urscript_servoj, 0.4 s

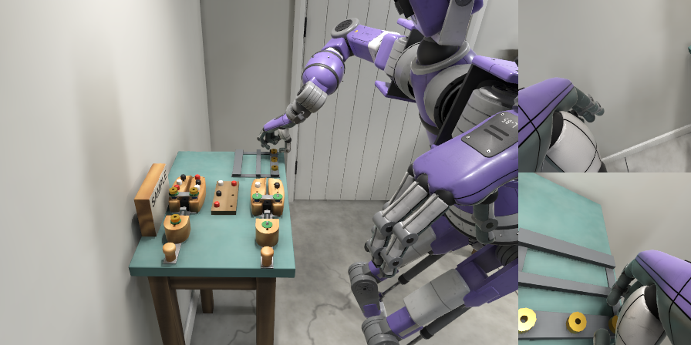R joints 131 78 -132 139 -152 74 -75, 398 -303 33, -1 0 -100, 89 -47 0, 18, tips 16 24 106, 17 70 108, 7 43 74, -10 41 66. L joints 130 120 -54 128 102 -93 21, 269 441 333, 0 0 -100, -98 -18 0, 96, tips 15 12 123, 21 -106 124, 4 -106 125, -13 -107 122. Torso joints 368. Base. Camera 438 709 573, 1 -85 -52, -100 -1 0
servoj([2.2927, 1.3657, -2.3048, 2.4287, -2.6562, 1.2975, -1.3057]) # right
rq_move(208) # right
set_thumb([0.016, 0.024, 0.106]) # right
set_index([0.017, 0.070, 0.108]) # right
set_middle([0.007, 0.043, 0.074]) # right
set_ring([-0.010, 0.041, 0.066]) # right
servoj([2.2726, 2.0862, -0.9400, 2.2386, 1.7767, -1.6175, 0.3675]) # left
rq_move(0) # left
set_thumb([0.015, 0.012, 0.123]) # left
set_index([0.021, -0.106, 0.124]) # left
set_middle([0.004, -0.106, 0.125]) # left
set_ring([-0.013, -0.107, 0.122]) # left
set_torso([0.368])
set_base([0.000, 0.000, 0.0000])

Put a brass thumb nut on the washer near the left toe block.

servoj([2.2552, 1.5288, -2.2476, 2.3741, -2.6618, 1.1272, -1.5493]) # right
set_middle([0.007, 0.044, 0.073]) # right
servoj([2.2715, 2.0852, -0.9389, 2.2390, 1.7755, -1.6187, 0.3682]) # left
set_base([0.000, 0.000, 0.0001])
